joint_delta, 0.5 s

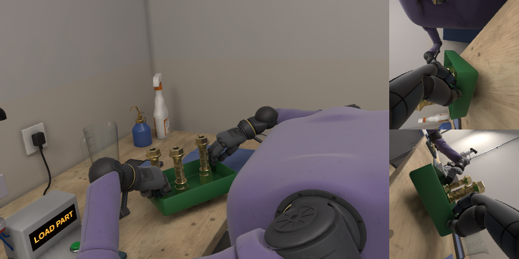R joints -8 73 19 140 76 -36 -23, 438 -269 84, 57 13 -81, 39 83 41, 0, tips 18 36 104, 26 50 107, 7 50 107. L joints 73 21 -56 93 100 -64 -87, 515 -33 82, 40 -54 -74, 69 71 -15, 0, tips 19 -37 105, 26 -50 107, 7 -50 106. Torso joints 272. Camera 39 660 532, 42 -85 -32, -90 -43 -6

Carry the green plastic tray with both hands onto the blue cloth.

R494448551440644444330500t501523488i500479487m500487493 L511473479501461531548500t499476487i500519489m500511495
